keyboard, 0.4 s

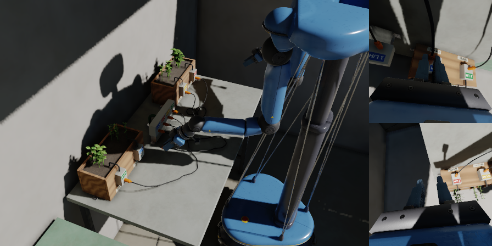R 396 1172 1913, -65 70 27, -38 0 -92, 30. L -80 1225 1223, -64 76 11, -17 0 -98, 14. Base. Camera 1350, 0 66 75, 100 -1 0

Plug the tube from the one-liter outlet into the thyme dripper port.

L> a39 f9 w8 e10 l1 x14
